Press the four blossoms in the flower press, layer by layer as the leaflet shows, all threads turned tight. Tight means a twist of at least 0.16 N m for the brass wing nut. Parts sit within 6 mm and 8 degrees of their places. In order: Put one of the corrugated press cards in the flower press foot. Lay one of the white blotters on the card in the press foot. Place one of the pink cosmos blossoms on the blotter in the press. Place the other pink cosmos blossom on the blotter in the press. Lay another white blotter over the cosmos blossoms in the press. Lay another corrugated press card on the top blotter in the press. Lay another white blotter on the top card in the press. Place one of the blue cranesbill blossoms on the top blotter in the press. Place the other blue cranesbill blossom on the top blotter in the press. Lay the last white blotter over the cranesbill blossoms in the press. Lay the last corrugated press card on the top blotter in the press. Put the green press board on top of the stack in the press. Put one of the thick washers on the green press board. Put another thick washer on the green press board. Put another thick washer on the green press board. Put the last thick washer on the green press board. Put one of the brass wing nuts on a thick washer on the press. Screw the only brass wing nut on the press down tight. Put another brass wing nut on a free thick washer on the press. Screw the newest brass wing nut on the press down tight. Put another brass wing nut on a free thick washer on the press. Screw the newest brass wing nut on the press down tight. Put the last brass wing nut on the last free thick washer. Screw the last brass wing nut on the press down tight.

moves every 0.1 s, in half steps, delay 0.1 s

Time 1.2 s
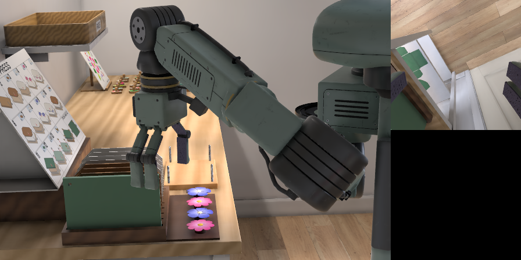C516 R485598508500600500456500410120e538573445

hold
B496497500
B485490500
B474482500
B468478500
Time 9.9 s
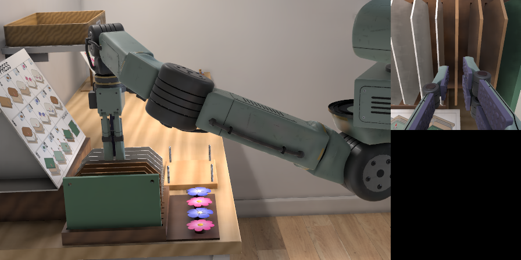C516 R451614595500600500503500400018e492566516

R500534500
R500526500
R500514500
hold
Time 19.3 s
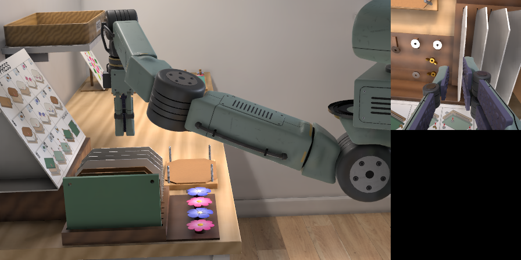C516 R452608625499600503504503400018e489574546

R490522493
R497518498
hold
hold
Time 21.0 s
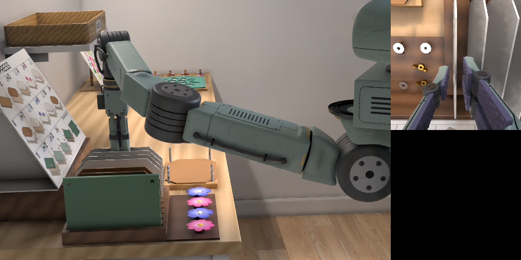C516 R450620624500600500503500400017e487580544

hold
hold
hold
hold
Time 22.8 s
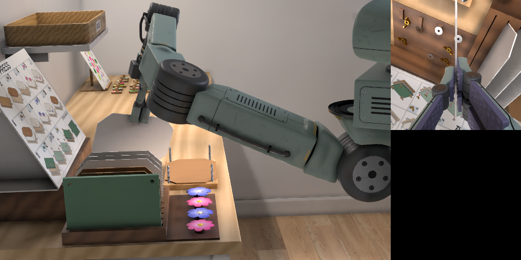C516 R464603636465592517538531413001e490569538

R554516549529460532500
R556528550529462532500
R559532552531464533500
R560534550530462530500
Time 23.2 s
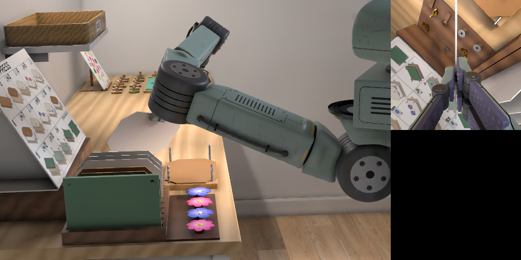C516 R474606645442578522548555432001e490570544

R564538551530460530500e527510603
R568538549530460527500e536516614
R573538549531460526500e552514623
R572538547530460523500
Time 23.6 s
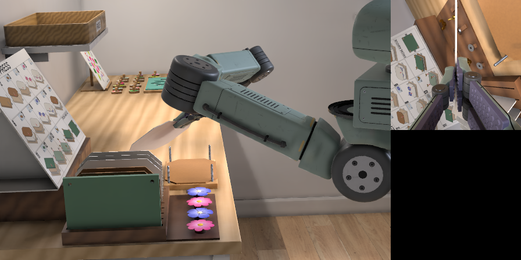C516 R487614656421558517549578460001e496571564

R569538544529462522500e568528617
R557532537524468519500e570514593
R550524529520474513500e565510575
R534516521513482509500e549502548
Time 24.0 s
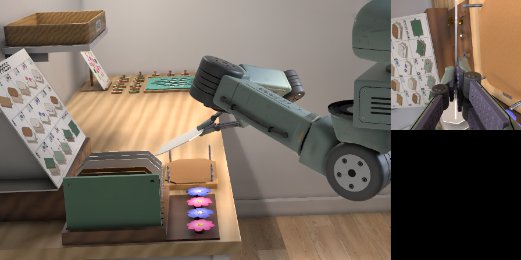C516 R502622665409542504541591490001e510575589

R521510512508490506500e535498531
R510504507e519496515
R503500502503498499500e505496503
hold
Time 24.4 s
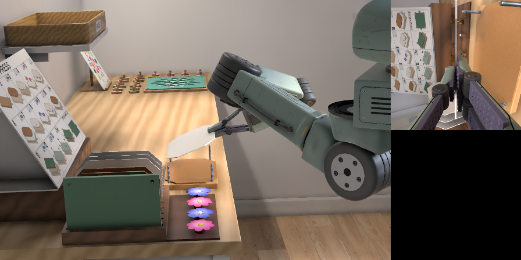C516 R507624668407537498537593500001e518575596

hold
R501516498501500503500
R501530498500500507500
R500540500499500509500
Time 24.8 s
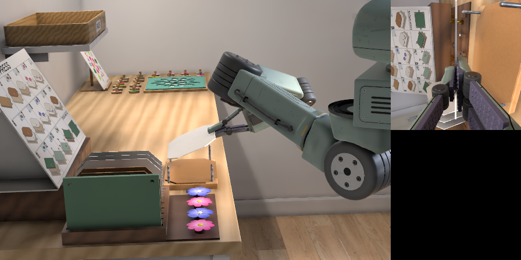C516 R507625668407537498537593502001e518575596

R500544500499500509500e512518515
R498546499499500509500e513518516
R500542500500500510500e513520516
R498536499500500510500e512520515
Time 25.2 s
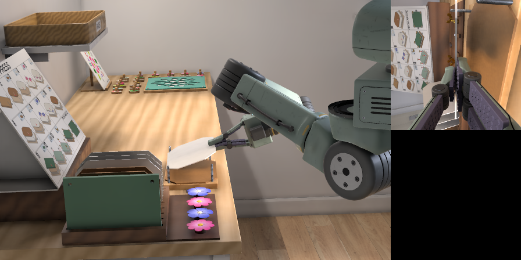C516 R507634668405530498530595501001e520580600

R500528500500500510500e513516513
R500524500499500509500e514510512
R500524500498500511500e517512514
R500522500498500511500e519510515
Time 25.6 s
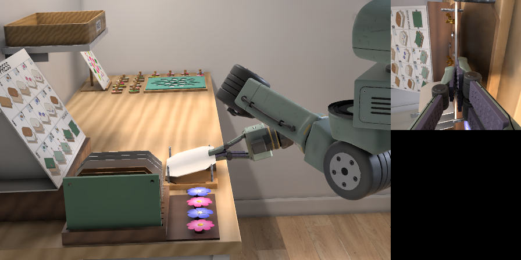C516 R507641668403522497522597501001e524584604

R500518500500500510500e517510514
hold
hold
hold
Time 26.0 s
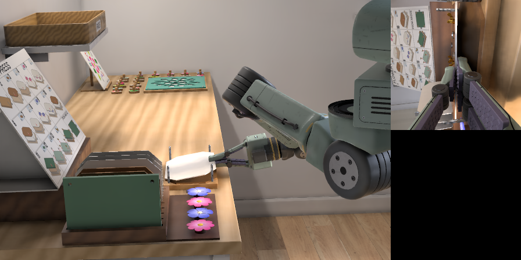C516 R507645668401517497517599500001e526585606

R500500500500500500510
R500500500500500500505
hold
hold
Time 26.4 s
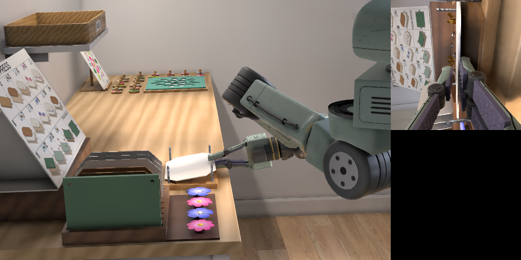C516 R507644668401517497517599500012e526585605

hold
hold
R517498500e514494507
R536494500500500500540e527484511
R547490498499500497540e531476511
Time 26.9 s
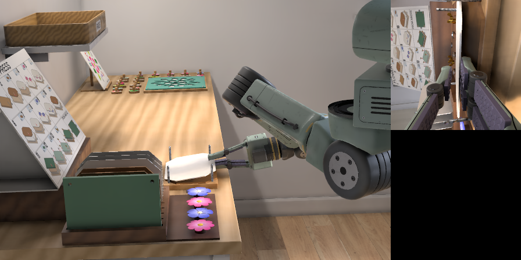C516 R508644668401517497517599501011e527585606

R541490489501500491540e519472504
R519490472505504482540e484456477
R495488451507506471540
R477484427509506458536
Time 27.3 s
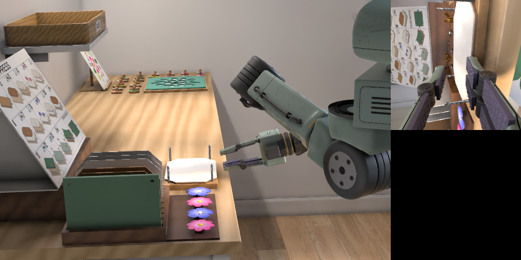C516 R516642664403526500526597502036e526575602

R474484410509506448500
R474484400505506446500e390450360
R476486397501504445500e389486350
R475490394499502444500e390520338
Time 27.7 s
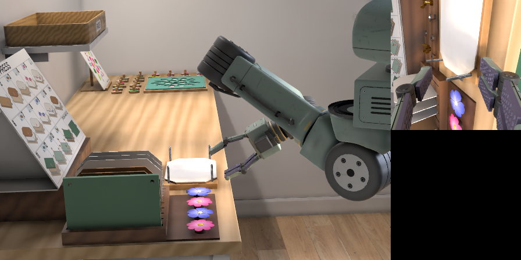C516 R511639648416554506554584505067e510565583

R478490391497500444500e408528333
R477490392494500448500e436526338
R478492393494498452500e457526343
R478494391494498455500
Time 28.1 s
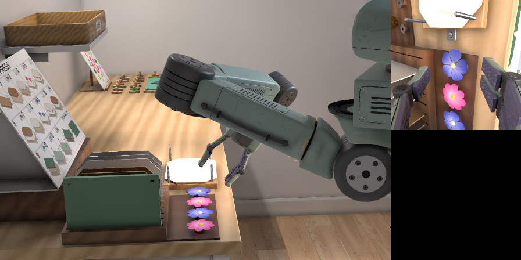C516 R506637623447585506585553502068e490570540

R478494391496498456500
R478494391495498461500
R477496392496498463500e513532359
R477498392495498465500e523534366
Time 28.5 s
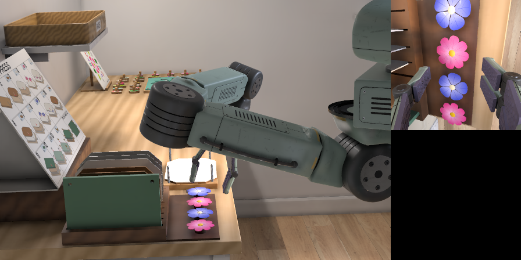C516 R503635603471596503596529502068e488576516

R479500396495498468500e530538380
R480506409497498472500
R484512431497498479500
R490522457497500486500
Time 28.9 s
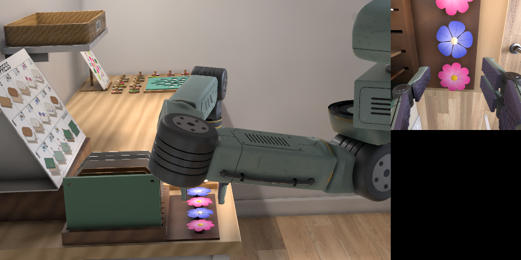C516 R499636581494600501600506502068e494584491

R495524482
R499516494
hold
R500502500
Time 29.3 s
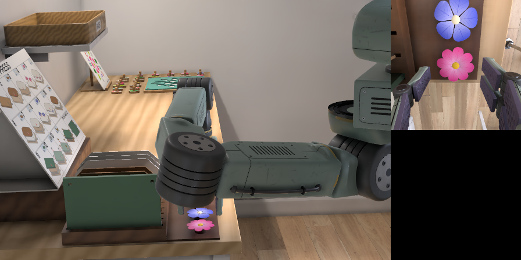C516 R497640575500600500600500502068e496588485

hold
hold
hold
R500514500
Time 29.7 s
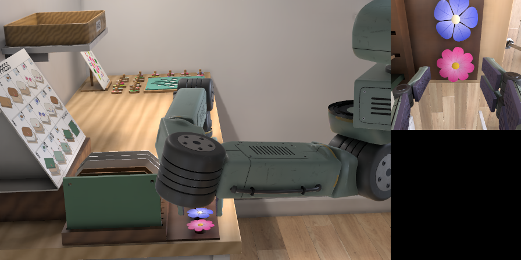C516 R497640575500600500600500502068e496588485

R498528499
R498530499
R500524500
R500518500
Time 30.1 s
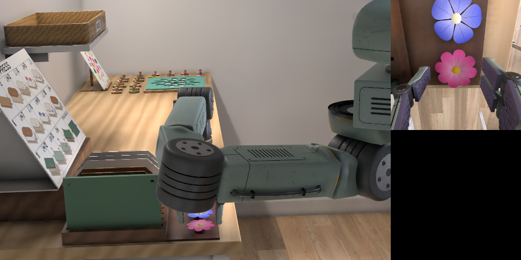C516 R497645575500600500600500502068e496590485

R500512500
R500506500
hold
hold
R500500500500500500488
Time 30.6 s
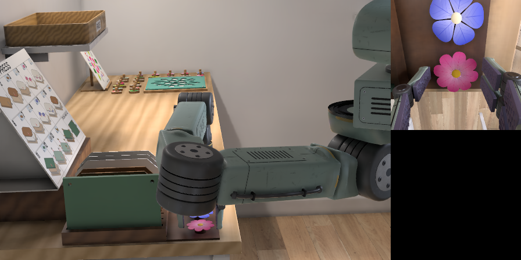C516 R497647575500600500600500502068e496591485

hold
hold
hold
hold
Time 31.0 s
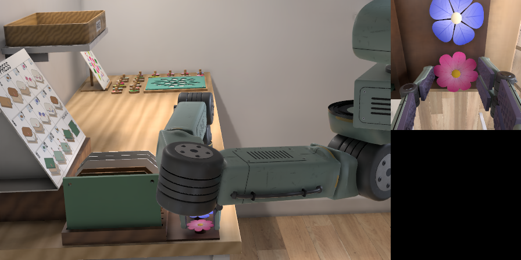C516 R497647575500600500600500502057e496591485

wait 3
R499482504
R499464512500498500500
R497460539
R496464567497496501500
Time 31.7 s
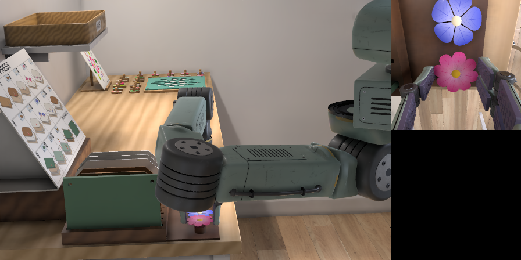C516 R497642577500600500600500503057e494588489

R491474591496496502500
R491478603496496502500
R491482605499496502500
R491482610500496500500
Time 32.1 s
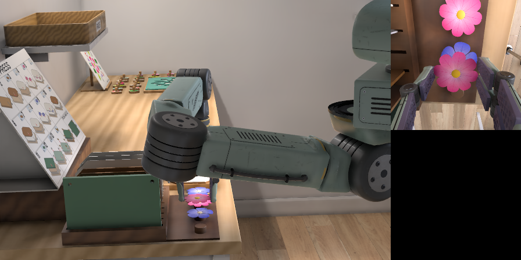C516 R496637594499600498600501505057e489583505

R489486609500496500500
R488486610
R488488610503498499500
R489488609504498498500
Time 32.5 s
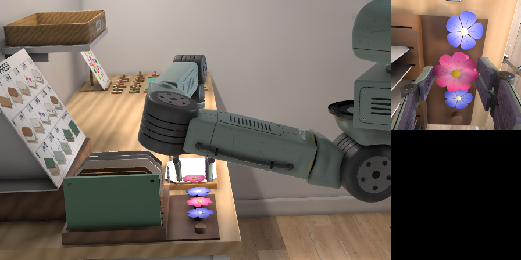C516 R493633620500600497600500508057e486580535

R488490610503496499500
R489494609503496499500
R491500610503496499500
R491506610503496499500
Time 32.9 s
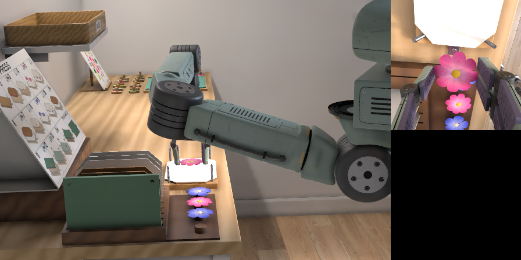C516 R491631640502600498599498510057e488580552

R493514609503494502500
R493520609502492504500
R494526605504490505500
R494534590504492505500
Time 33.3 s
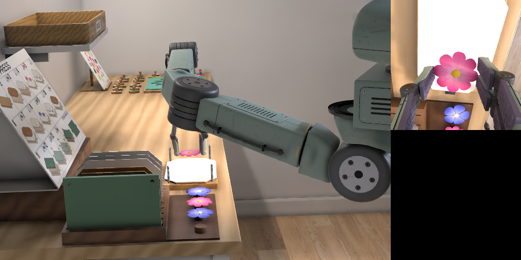C516 R490634667502600498599498516057e501584581

R496544560502494504500
R498550535
R497544512
R498530503
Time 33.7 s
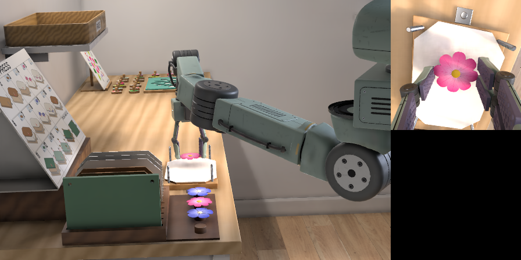C516 R490643678500600499598500519057e507590590

R497514501
R498506499
hold
hold
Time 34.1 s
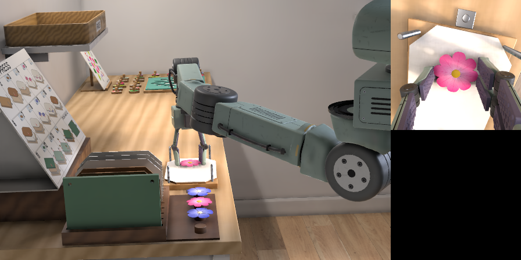C516 R489646678500600500598500519057e506590590

hold
R500500500500500500511
hold
hold
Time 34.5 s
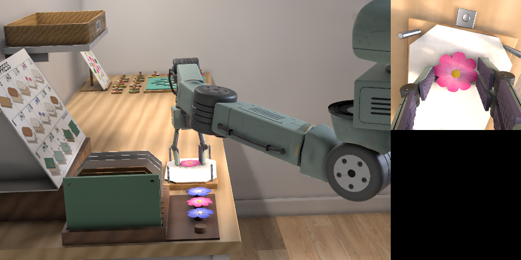C516 R489646678500600500598500519058e506590590

hold
hold
hold
R500480500
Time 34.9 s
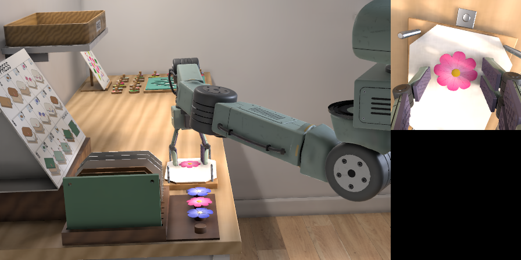C516 R489646678500600500598500519068e506590590

R501462496
R504450476
R508454452
R511460423
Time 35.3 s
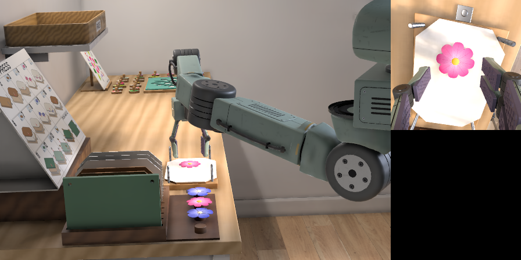C516 R490638675500600500598500519068e505587588

R514468405501502498500
R514478398501504498500
R510486396499504497500e454492396
R512494394501504496500
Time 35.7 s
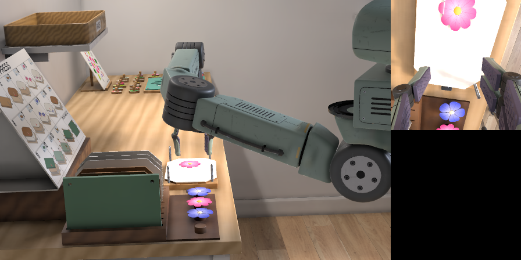C516 R493632653499600501599500517068e492581562

R509500390501506496500
R508504392499508497500
R508508392497510498500
R507510394497510498500
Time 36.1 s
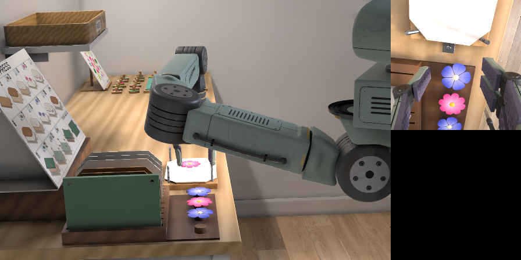C516 R495632633501600502599499513068e487580544

R506514395498512499500
R505518411497512501500
R504524433497510501500
R501530462
